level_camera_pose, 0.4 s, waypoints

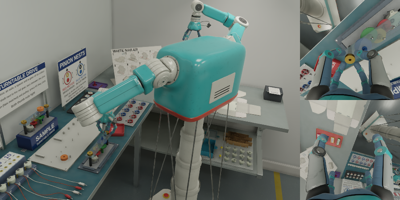R 292 487 1756, -2 100 0, -71 -1 -70, 126, tips 0 -73 123, 72 0 123, 0 72 123, -72 0 123. L -188 839 1228, 0 100 0, -19 0 -98, 32, tips 0 23 123, 23 0 123, 0 -23 123, -23 0 123. Base. Camera 925, 2 46 89, 100 -5 0
R573622689498600500429499430126t500500500i500500500m500500500r500500500 L453710557500600500481500402032t500500500i500500500m500500500r500500500 B500500500

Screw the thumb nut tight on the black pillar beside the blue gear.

R573622689500600500429500430126 L453710557500600500565500424031t500499500m500501500
